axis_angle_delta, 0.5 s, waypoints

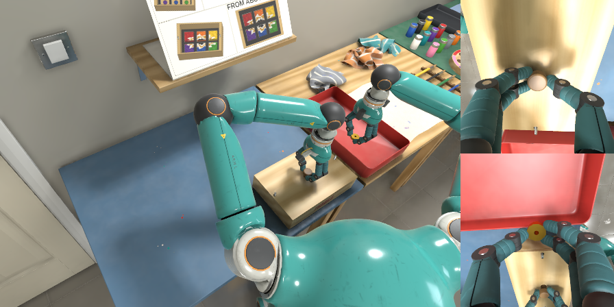R 507 -171 119, -1 0 -100, -87 -49 1, 17, tips 0 -20 146, 12 16 146, -12 12 147. L 394 10 87, -3 2 -100, 88 48 -1, 18, tips 0 20 145, 12 -14 146, -12 -15 146. Base. Camera -139 320 862, 62 -8 -78, -8 -100 3

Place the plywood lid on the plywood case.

right position: -2.0 2.7 -0.4; rotation: 0.26 -0.96 0.00 0.9; gripper: 0.2; thumb: 0.0 0.8 -0.2; index: 0.0 -0.6 -0.2; middle: 0.0 -0.6 -0.2
left position: 0.0 0.0 -0.3; rotation: 0.90 0.42 -0.06 0.2; gripper: 0.3; thumb: 0.0 -1.8 -0.8; index: 0.0 1.0 -0.4; middle: 0.0 1.4 -0.6
base: 0.0 0.0 0.0
